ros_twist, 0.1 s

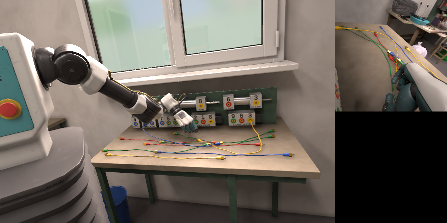R 252 -692 33, -1 -33 -94, -100 1 1, 14, tips 17 27 107, 17 67 108, 6 44 74, -10 41 66, -21 40 59. Base. Camera -633 -215 478, 89 -34 -29, -40 -91 -14

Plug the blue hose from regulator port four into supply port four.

twist: {linear: {x: -0.012, y: -0.012, z: -0.006}, angular: {x: 0.02, y: -0.03, z: 0.00}}
gripper: {position: 0.014}
thumb: {thumb_x: 0.000, thumb_y: 0.000, thumb_z: 0.000}
index: {index_x: 0.000, index_y: 0.000, index_z: 0.000}
middle: {middle_x: 0.000, middle_y: 0.000, middle_z: 0.000}
ring: {ring_x: 0.000, ring_y: 0.000, ring_z: 0.000}
little: {little_x: 0.000, little_y: 0.000, little_z: 0.000}
cmd_vel: {linear: {x: 0.062, y: 0.058}, angular: {z: -0.13}}
